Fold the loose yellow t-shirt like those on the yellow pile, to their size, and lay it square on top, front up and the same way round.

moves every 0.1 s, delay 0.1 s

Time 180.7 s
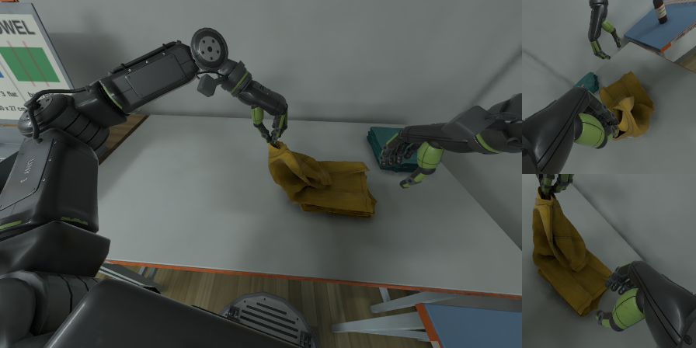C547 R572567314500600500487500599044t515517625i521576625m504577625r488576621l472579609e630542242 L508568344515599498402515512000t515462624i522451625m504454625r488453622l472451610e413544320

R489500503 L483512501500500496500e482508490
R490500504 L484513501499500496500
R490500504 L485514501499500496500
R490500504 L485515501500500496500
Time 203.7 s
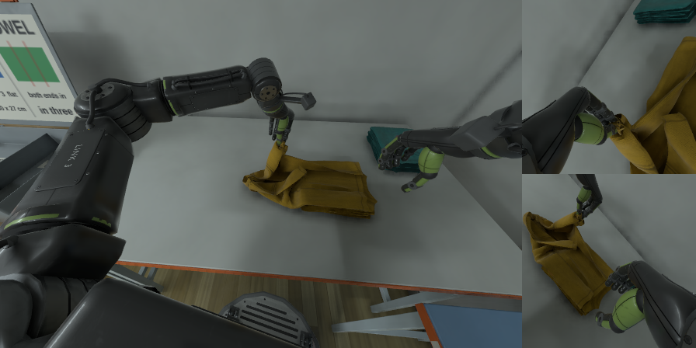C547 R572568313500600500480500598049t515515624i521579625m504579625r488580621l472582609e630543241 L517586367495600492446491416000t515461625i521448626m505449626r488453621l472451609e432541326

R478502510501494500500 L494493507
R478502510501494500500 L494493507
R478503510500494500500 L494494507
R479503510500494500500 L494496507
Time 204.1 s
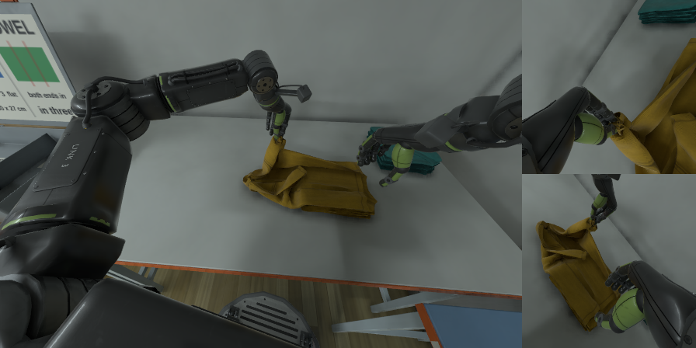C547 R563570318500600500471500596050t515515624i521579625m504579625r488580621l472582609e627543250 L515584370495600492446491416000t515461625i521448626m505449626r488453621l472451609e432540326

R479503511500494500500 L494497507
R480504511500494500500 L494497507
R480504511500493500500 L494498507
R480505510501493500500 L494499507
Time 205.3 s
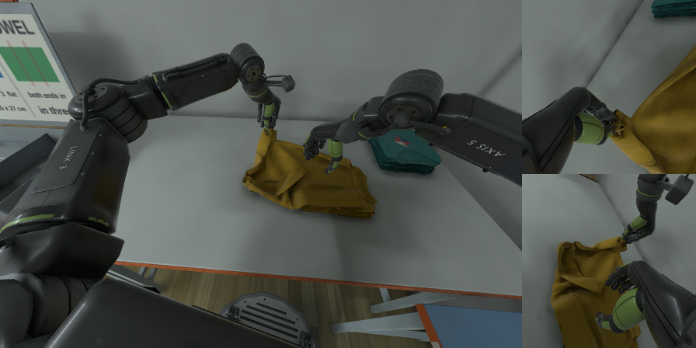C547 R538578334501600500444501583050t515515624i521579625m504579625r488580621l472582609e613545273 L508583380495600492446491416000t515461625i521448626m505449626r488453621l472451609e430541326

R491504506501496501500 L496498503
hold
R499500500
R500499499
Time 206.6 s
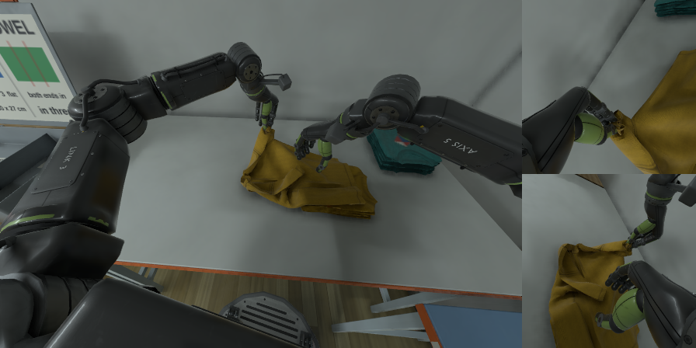C547 R534581337500600500440500580050t515515624i521579625m504579625r488580621l472582609e610547276 L506583382495600492446491416000t515461625i521448626m505449626r488453621l472451609e430542326

R492506506
R490509508
R490511508
R491512506
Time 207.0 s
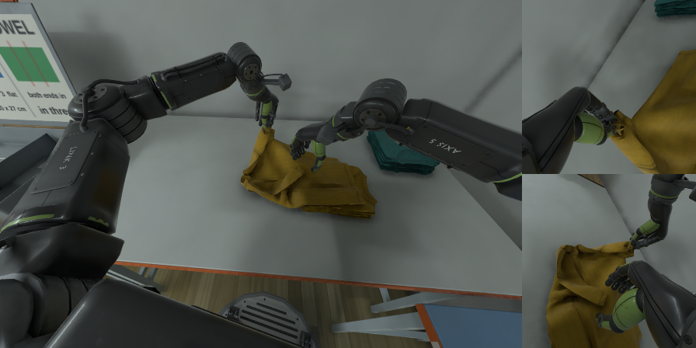C547 R531583340500600500440500580050t515515624i521579625m504579625r488580621l472582609e608548278 L506583382495600492446491416000t515461625i521448626m505449626r488453621l472451609e430542326

R494513504
R496514503
R498515502
R499516501
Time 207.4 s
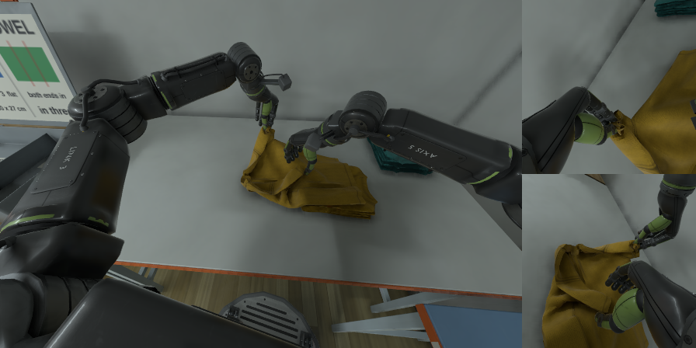C547 R528590342500600500440500580050t515515624i521579625m504579625r488580621l472582609e605551281 L506583382495600492446491416000t515461625i521448626m505449626r488453621l472451609e430542326

R499516499
R500515499
R500512499
R500508499
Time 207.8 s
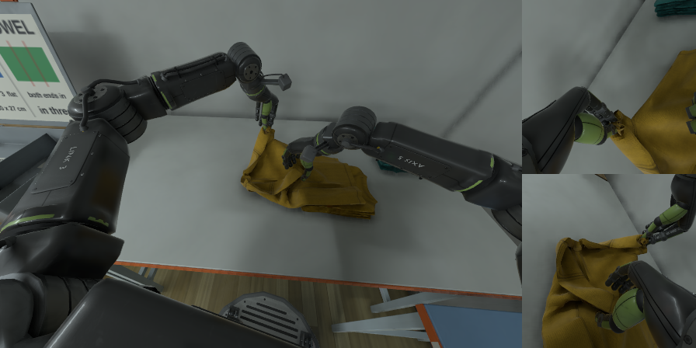C547 R528597343500600500440500580050t515515624i521579625m504579625r488580621l472582609e605555281 L506583382495600492446491416000t515461625i521448626m505449626r488453621l472451609e430542326

R500504499
hold
hold
hold
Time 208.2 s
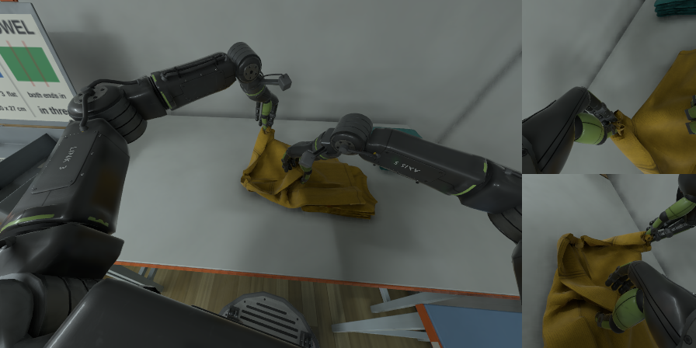C547 R528600343500600500440500580050t515515624i521579625m504579625r488580621l472582609e605557281 L506583382495600492446491416000t515461625i521448626m505449626r488453621l472451609e430542326

R500501499t500506500i500495500m500495500r500495500l500496500
R500502499
R500502499i500495500r500495500l500496500
Rt500504500i500495500m500495500r500495500l500496500
Rt500503500i500495500r500495500l500495500
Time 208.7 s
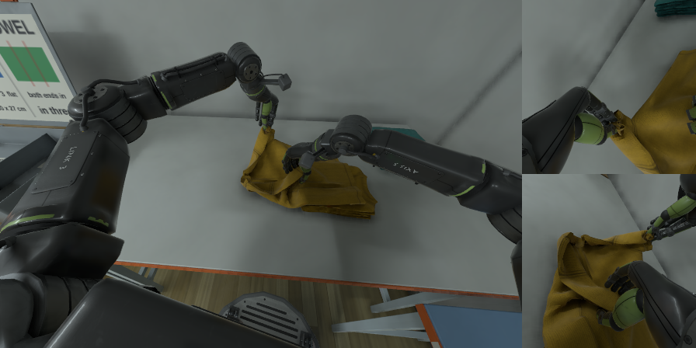C547 R528601343500600500440500580040t515520624i521574625m504575625r488575621l472578609e605557281 L506583382495600492446491416000t515461625i521448626m505449626r488453621l472451609e430542326

Rt500503500i500495500m500496500r500495500
Rt500503500i500495500m500495500r500495500l500495500
Rt500504500i500495500r500495500l500495500
Ri500495500m500495500r500495500l500495500
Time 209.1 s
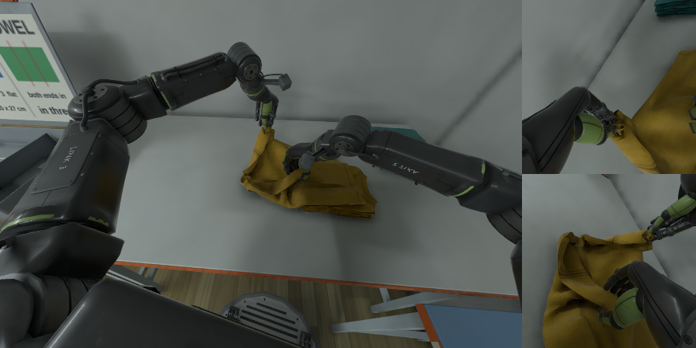C547 R528601343500600500440500580031t515523624i521568625m504570625r488569621l472573609e605557281 L506583382495600492446491416000t515461625i521448626m505449626r488453621l472451609e430542326

Rt500504500i500495500m500495500r500495500l500495500
Rt500504500i500495500r500495500l500495500
Rt500504500i500495500m500495500r500495500l500495500
Rt500504500i500495500m500495500r500495500l500494500
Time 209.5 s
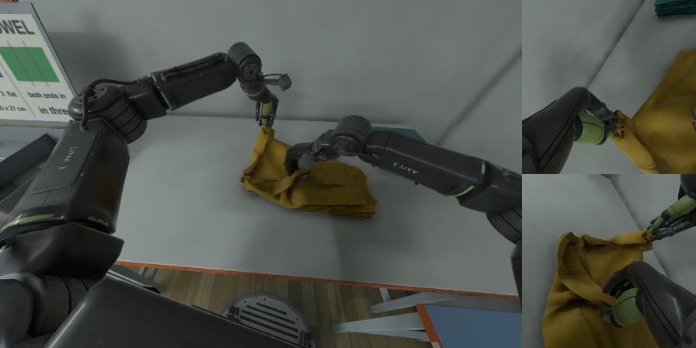C547 R528601343500600500440500580021t515527624i521562625m504564625r488563622l472567609e605557281 L506583382495600492446491416000t515461625i521448626m505449626r488453621l472451609e430542326

Rt500504500i500495500m500495500r500495500l500494500
Rt500504500i500495500m500495500r500495500l500494500
Rt500504500i500495500m500495500r500495500l500494500
Rt500505500i500494500m500495500r500495500l500494500
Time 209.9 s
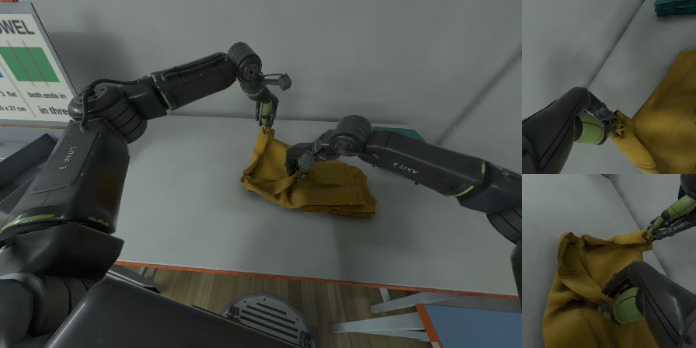C547 R528601343500600500440500580011t515532624i521557626m504558625r488557622l472560609e605557281 L506583382495600492446491416000t515461625i521448626m505449626r488453621l472451609e430542326

Rt500505500i500494500m500495500r500495500l500494500
Rt499505500i500494499m500495500r500495500l500494500
Rt499506500i500494498m500495500r500495500l500495500
Rt500507499m500494499r500496500
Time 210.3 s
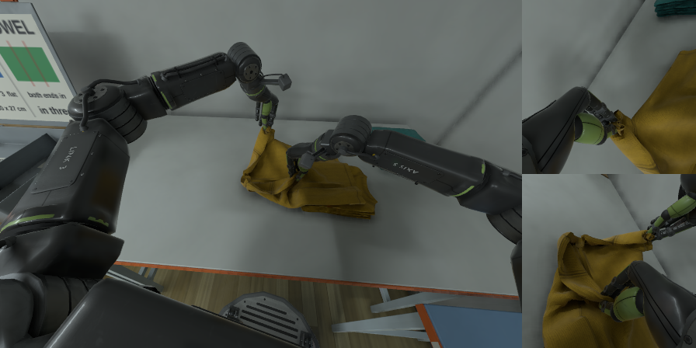C547 R528601343500600500440500580002t515535625i521551626m504553626r487551622l472552610e605557281 L506583382495600492446491416000t515461625i521448626m505449626r488453621l472451609e430542326

Rt500507499m500495499
Rt502517495i499491497m500495498
Rt503529488i498484493m501493495
Rt505538481i497479490m501489494
R500497498i497479490
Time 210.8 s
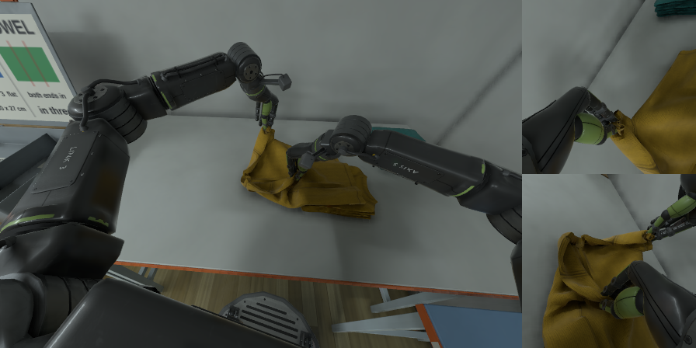C547 R528601343500600500440500580000t514537625i521550626m504550626r487547622l472549610e605557281 L506583382495600492446491416000t515461625i521448626m505449626r488453621l472451609e430542326

R498494497500501500500i500478490m501489494
R497490496500503500500
R496487495500504500500t505536482m502489494
R495484494500504500500
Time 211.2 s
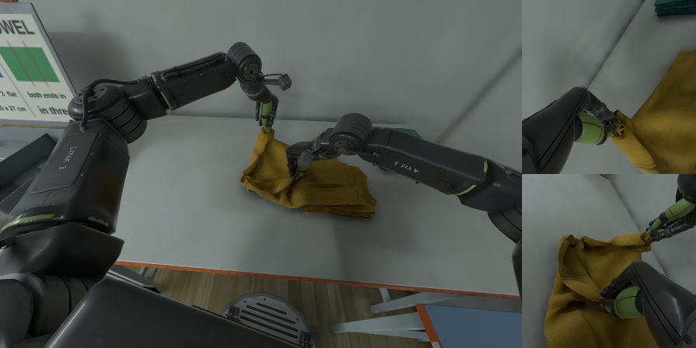C547 R527599342500600500441500581000t515538625i522549625m504550626r487547622l472549610e605556281 L506583382495600492446491416000t515461625i521448626m505449626r488453621l472451609e430542326

R494483493500504500500
R494484493500504499500
R495485494500504499500
R496487495500503500500
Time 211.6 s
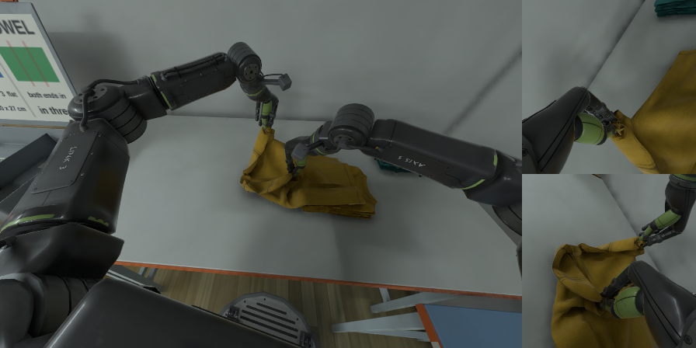C547 R525592340500600500446500584000t515538625i522549625m507551627r487547622l472549610e604552282 L506583382495600492446491416000t515461625i521448626m505449626r488453621l472451609e430542326

R497490495500502500500
R498494497500501500500
R499497498
hold
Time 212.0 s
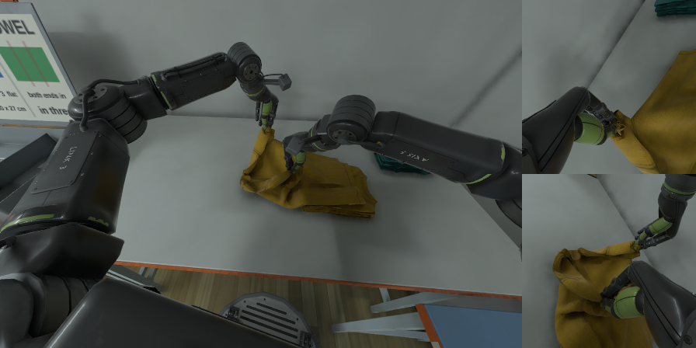C547 R523588338500600500449500586000t515538625i522549625m507551627r487547622l472549610e603549283 L506583382495600492446491416000t515461625i521448626m505449626r488453621l472451609e430542326

hold
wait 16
R497497496500503500500
R494495494500506500500
R491492491500508500500 L500499499
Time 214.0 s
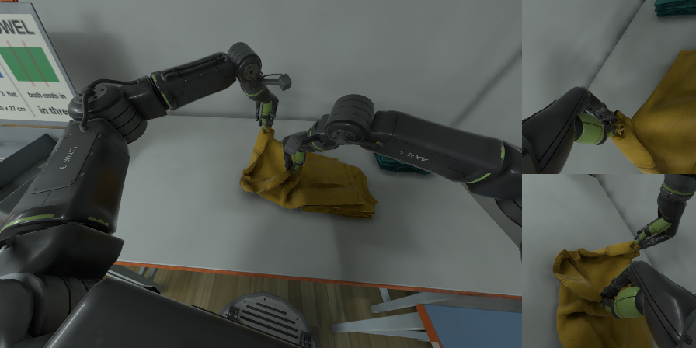C547 R522587337500600500452501588000t515538625i522549625m507551627r487547622l472549610e602549283 L506583382495600492446491416000t515461625i521448626m505449626r488453621l472451609e430542326

R489491489499510499500 L500500500
R486491487499511499500
R486491486499512499500 L501500500
R486491486499513499500e484485508 L501500501
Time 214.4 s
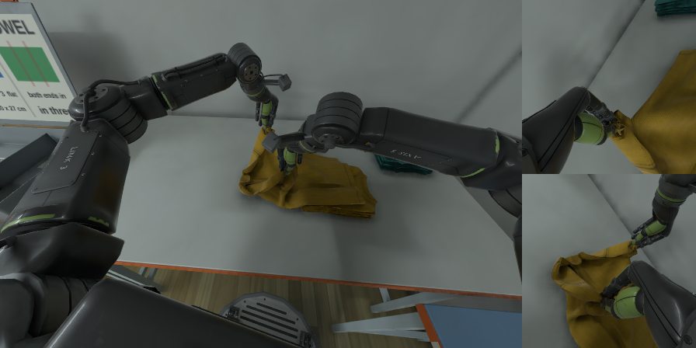C547 R517584333501600498466502594000t515538625i522549625m507551627r487547622l472549610e598545286 L506583383495600492446491416000t515461625i521448626m505449626r488453621l472451609e430542326

R487493486498513500500e483486508 L500500501e501498499
R487496486498512500500 L500500500
R488497487498512499500 L500500500
R488498487498512499500 L501501500
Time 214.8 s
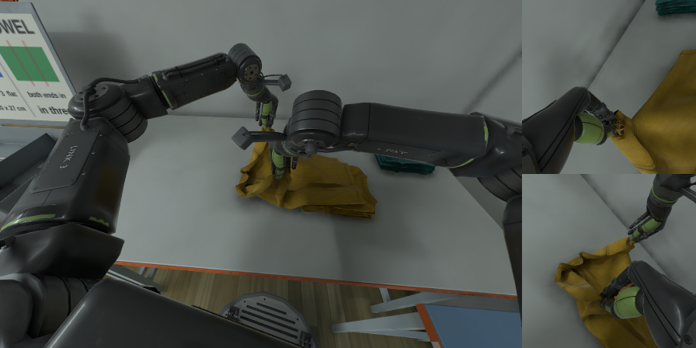C547 R511582327501600495484505599000t515538625i522549625m508551627r487547622l472549610e591539289 L506584383495600493446491416000t515461625i521448626m505449626r488453621l472451609e431541326

R488499487498513500500 L501501500
R488500487498513500500 L501501500
R489500487497512500500
R490500487497512500500 L501500500
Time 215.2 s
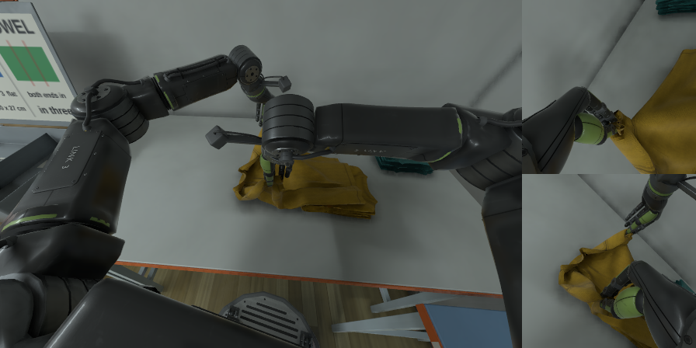C547 R506582322500600492503508600000t515538625i522549625m508551627r487547622l472549610e582536292 L507585384495600492446491416000t515461625i521448626m505449626r488453621l472451609e431542326

R490500488497512500500e482489503 L501501500
R491500488497512500500e482484501 L501501500
R491501487498512500500m497487493e483487501 L500501500
R492502487498513501500e484488500 L501501500
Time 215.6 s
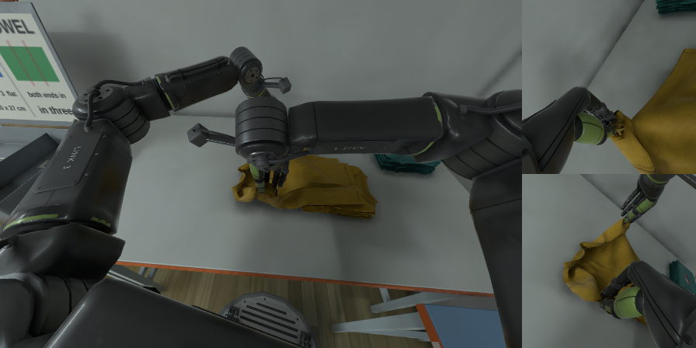C547 R501583317498599487521513597000t515538625i522549625m508551627r487547622l472549610e574532294 L507586384495600492446491416000t515461625i521448626m505449626r488453621l472451609e431542326

R493503487498513501500e484484498 L501502501
R494504488499512500500e484483497 L501503501
R494505488499512500500e484485497 L501503500
R494506488499512501500e486492499 L500503500
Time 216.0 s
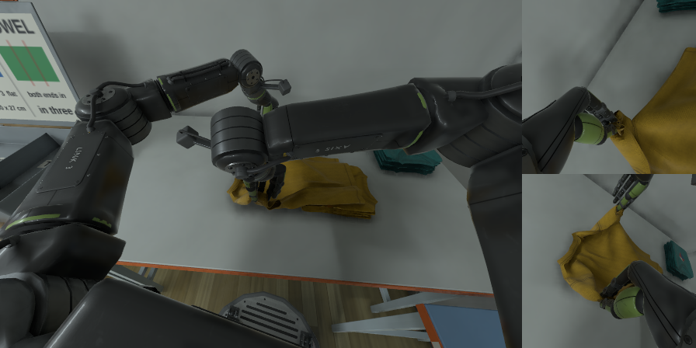C547 R498584311494599486539515591000t515538625i522549625m509551627r487547622l472549610e567525293 L507587385495600492446491416000t515461625i521448626m505449626r488453621l472451609e432543326

R495506488499511501500 L501503501
R497506490499508500500 L501502501
R498504493499506500500 L501501500
R499502496
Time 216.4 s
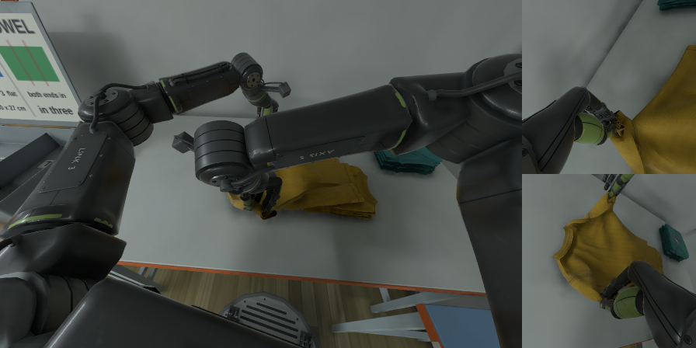C547 R495587307492599485552517584000t515538625i522549625m509551627r487547622l472549610e562524293 L507589386495600492446491416000t515461625i521448626m505449626r488453621l472451609e433544326

R500500498
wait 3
L501499498
L502499498
hold
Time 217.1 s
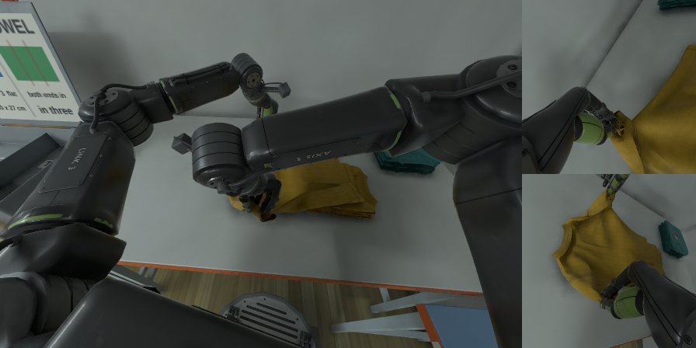C547 R495588307491598485553518583000t515538625i522549625m509551627r487547622l472549610e561524293 L507589386495600492446491416000t515461625i521448626m505449626r488453621l472451609e432544326

hold
hold
hold
R501500498 L501499499501503500500
L502501500501506499500
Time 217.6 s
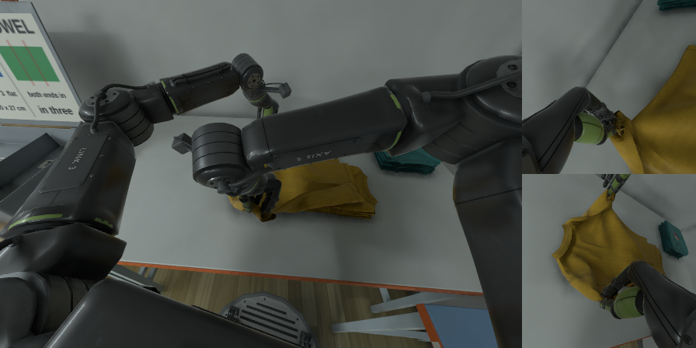C547 R495588307491598485553518583000t515538625i522549625m509551627r487547622l472549610e561524293 L507589386495600493446491416000t515461625i521448626m505449626r488453621l472451609e433544326

R500501497 L501502502501509499500
R500502497500499500500 L501503503501510499500
R500503497 L502504503501512499500
R500503497501499500500 L502505503501513499500
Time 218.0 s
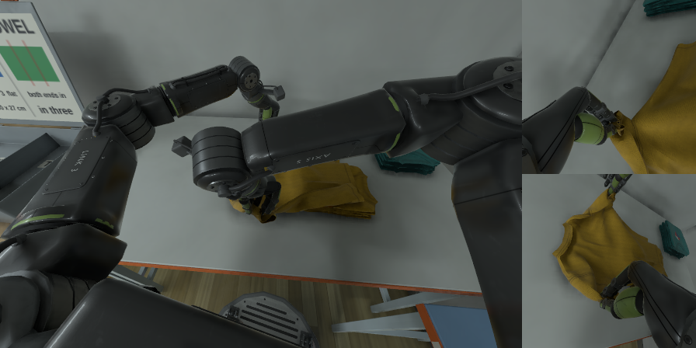C547 R495589306491598485552518583000t515538625i522549625m509551627r487547622l472549610e561524294 L508591387496600495435493424000t515461625i521448626m505449626r488453621l472451609e432546327

R500503496501498500500 L502504503501513499500
R500503496 L502505503501513499500
R500503497500499500500 L502504503502514499500
R500503497 L502504503501514499500
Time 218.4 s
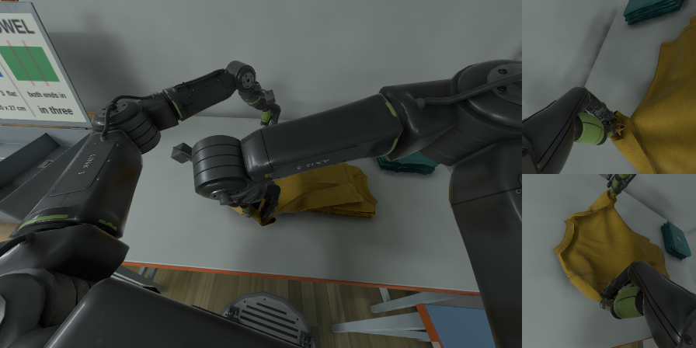C547 R495591305492599485551517585000t515538625i522549625m509551627r487547622l472549610e560525294 L509593389496600497421495439000t515461625i521448626m505449626r488453621l472451609e434550327

R500503496500499501500 L502504503501513499500
R500503496500498501500 L502505503501513499500
R500503496 L502505503501514499500
R500503497500499500500 L502504503501514499500
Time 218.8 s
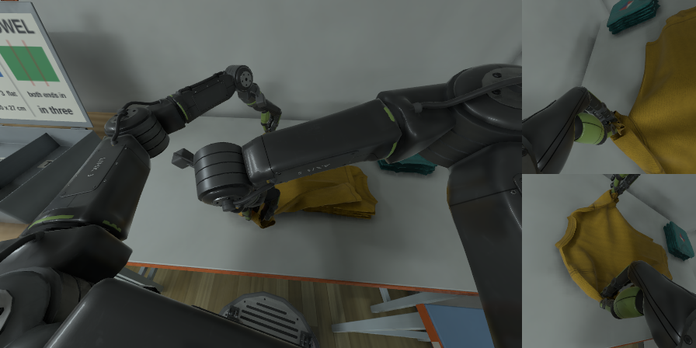C547 R494593304491598485549517586000t515538625i522549625m509551627r487547622l472549610e560526294 L509596391497600498410497456000t515461625i521448626m505449626r488453621l472451609e437553328

R499503497500499500500 L501504503501513499500
R500503496500498500500 L501504503501513498500
R500503496 L502504503501513499500
R500502497500499500500 L502504503501512499500
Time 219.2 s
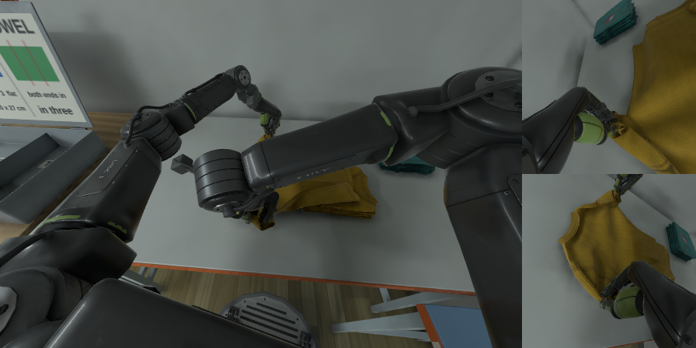C547 R494594303492598485547518587000t515538625i522549625m509551627r487547622l472549610e560527294 L510598393499600499403499475000t515460625i521448626m505449626r488453621l472451609e443556328

R500502497 L502503502500509499500
L501502501500506500500
L501499500501504500500
L500498499
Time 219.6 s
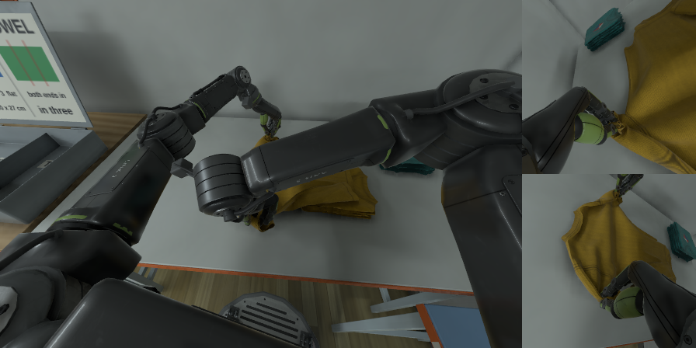C547 R494595302492598484546518587000t515538625i522549625m509551627r487547622l472549610e560527295 L510600394500600500401500487000t515460625i521448626m505449626r488453621l472451609e450556329

hold
hold
hold
hold
R500499495 L500501495500498500500
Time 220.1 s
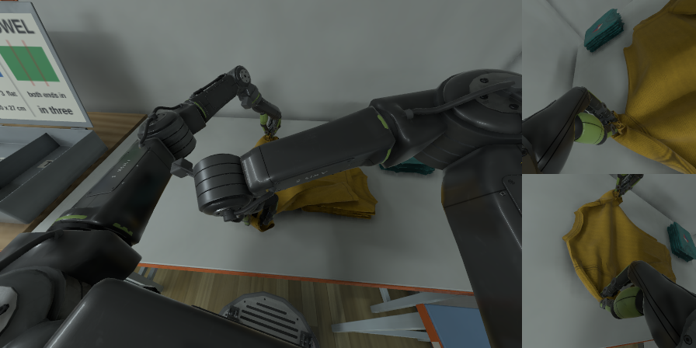C547 R494595302492598484546518587000t515538625i522549625m509551627r487547622l472549610e560527295 L510600394500600500401500488000t515460625i521448626m505449626r488453621l472451609e451556329

R500499491 L499504491500496500500e480502500
R499499489 L498507487500495500500e474503499
R499498489500499500500 L498507486500494500500e476508498
R500497494500498500500 L499507490500495500500e484507498
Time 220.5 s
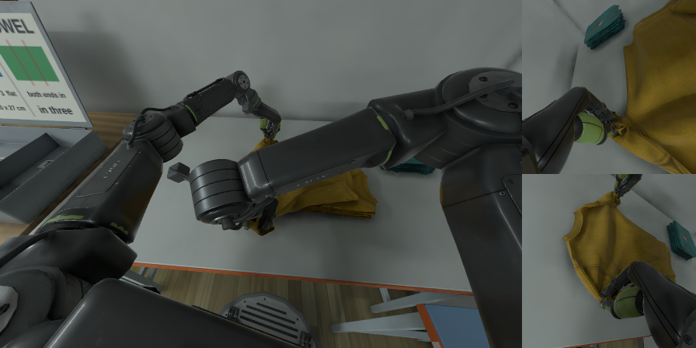C547 R493595299492598484546518587000t515538625i522549625m509551627r487547622l472549610e559527295 L509603391500600500402500482000t515460625i521448626m505449626r488453621l472451609e443557328

R500495500501497500500 L501505495500497500500
R501493507501493499500 L501505497499498500500
R500490511501490499500 L501504497500498500500
R500489514502487499500 L500503498
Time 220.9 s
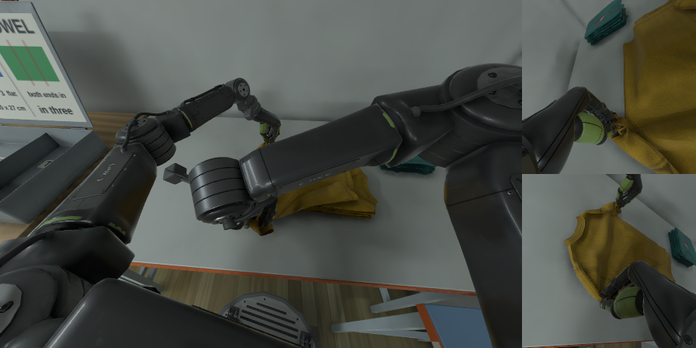C547 R493593301494599485539516591000t515538625i522549625m509551627r487547622l472549610e559526294 L509606389500600500403500477000t515460625i521448626m505449626r488453621l472451609e438559328

R500489515503486500500 L500502498500499500500
R500491516503487500500
R500494515502487500500
R500496514502488500500
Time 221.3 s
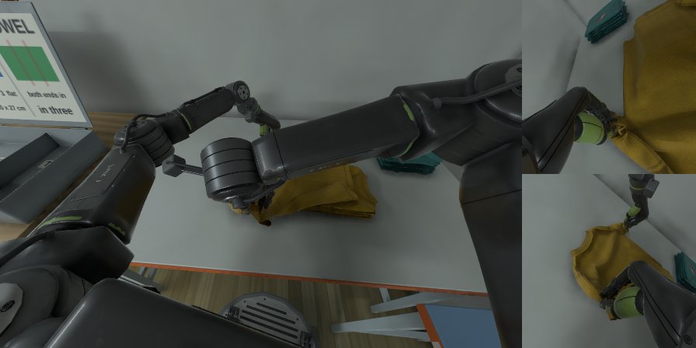C547 R493589308498599488520513597000t515538625i522549625m508551627r487547622l472549610e564525293 L509607389500600500403500476000t515460625i521448626m505449626r488453621l472451609e437560328

R500497513502489500500
R501497513501489500500
R501497514501489500500
R501498514502489500500
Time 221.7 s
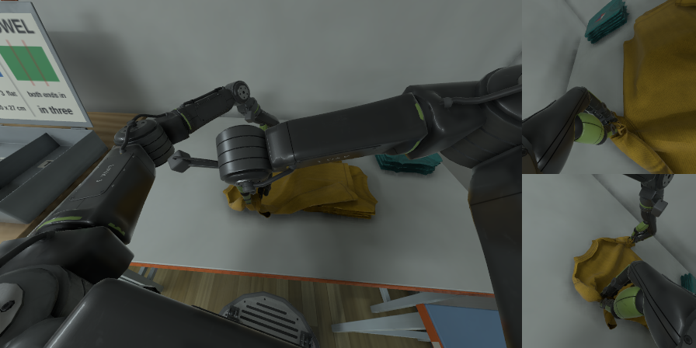C547 R493588314500599489503511599000t515538625i522549625m508551627r487547622l472549610e568526293 L509607389500600500403500476000t515460625i521448626m505449626r488453621l472451609e437560327

R501498514502489500500
R501498514502489501500
R501499514502489501500
R502500514503489501500
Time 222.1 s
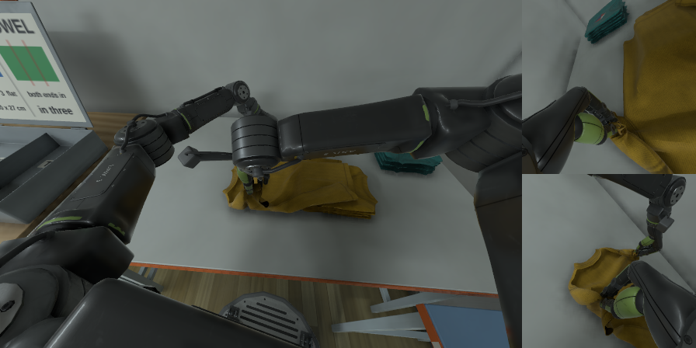C547 R493588321501600492486508599000t515538625i522549625m508551627r487547622l472549610e571527293 L509607389500600500403500476000t515460625i521448626m505449626r488453621l472451609e437560327

R502502515503489501500
R502504515503489501500
R502505515503489501500
R502506514503489502500
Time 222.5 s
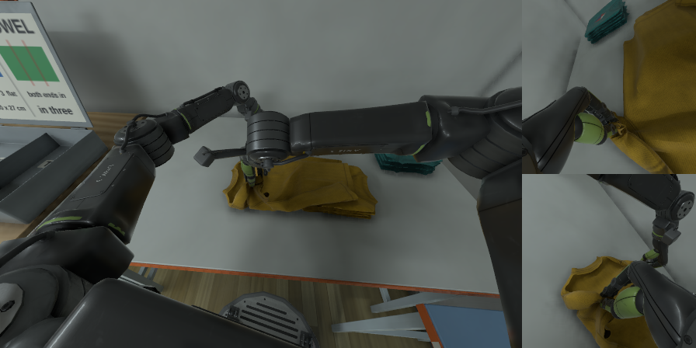C547 R494589328501600497470504595000t515538625i522549625m508551627r487547622l472549610e575531293 L509607389500600500403500476000t515460625i521448626m505449626r488453621l472451609e437560327

R502507514503489502500
R503508513502489501500
R503509513500490500500
R502510511500491500500
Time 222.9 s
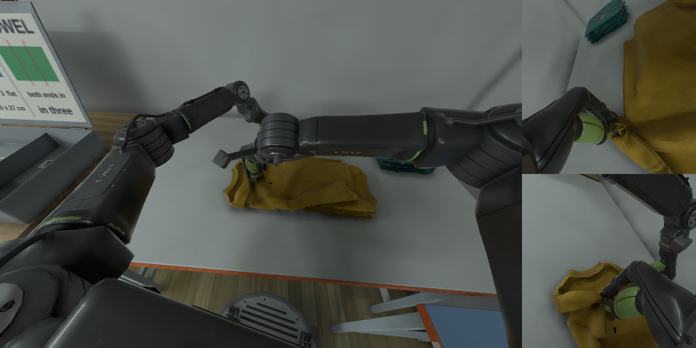C547 R495593335500600500455500589000t515538625i522549625m508551627r487547622l472549610e579535293 L509607389500600500403500476000t515460625i521448626m505449626r488453621l472451609e437560327

R501511509500492500500
R502509507500493501500
R502507505501495501500
R501503502501498500500
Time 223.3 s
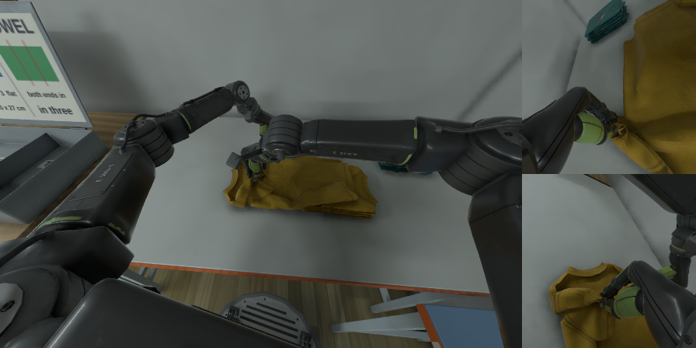C547 R495598339500600500445500583000t515538625i522549625m508551627r487547622l472549610e580540294 L509607388500600500403500476000t515460625i521448626m505449626r488453621l472451609e437560327

R500501499
L500499498
hold
hold
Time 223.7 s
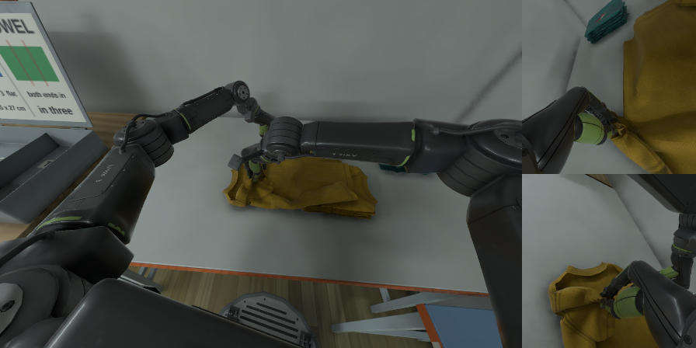C547 R495599340500600500444500583000t515538625i522549625m508551627r487547622l472549610e580541294 L509607388500600500403500476000t515460625i521448626m505449626r488453621l472451609e437560327

L501499499
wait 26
R501500501
R500501504
R500503506
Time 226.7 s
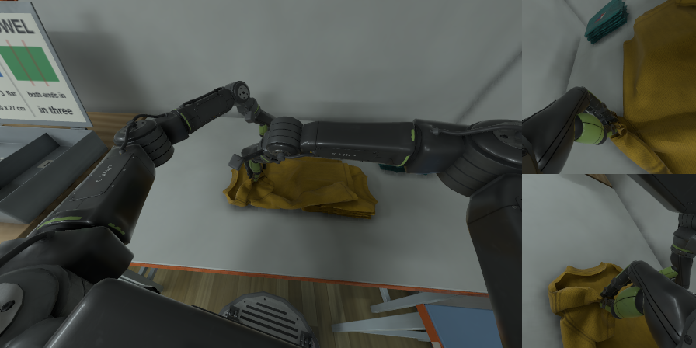C547 R495599341500600500444500583000t515538625i522549625m508551627r487547622l472549610e580541294 L509607388500600500403500476000t515460625i521448626m505449626r488453621l472451609e437560327

R500504507
R500505507
R500505508
R500506507
